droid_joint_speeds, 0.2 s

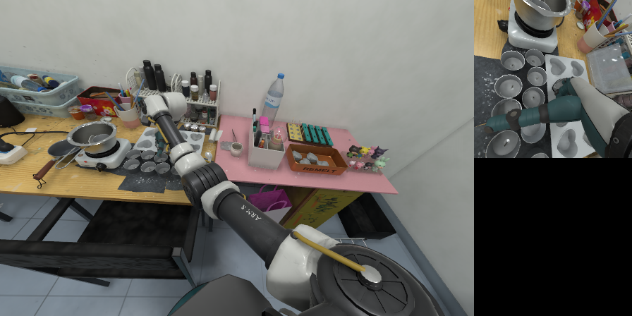R joints 73 -3 49 8 -90 -15, 709 -176 42, -28 -3 -96, 90 33 -28, 96, tips 95 -23 82, 20 42 63, 4 136 116, -12 104 122, -21 37 55. Torso joints 172. Base. Head -38 36. Camera 169 -56 543, 49 -50 -72, -60 -79 13

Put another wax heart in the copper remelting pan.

[0.04, 0.00, 0.02, 0.00, -0.05, 0.01, 0.00, 0.000, 0.000, 0.000, 0.000, 0.000, 0.000, -0.004, -0.005, 0.000, 0.000, 0.000, 0.000, 0.000, 0.000, 0.000, 0.000, 0.000, 0.000, 0.00, 0.00, 0.00]
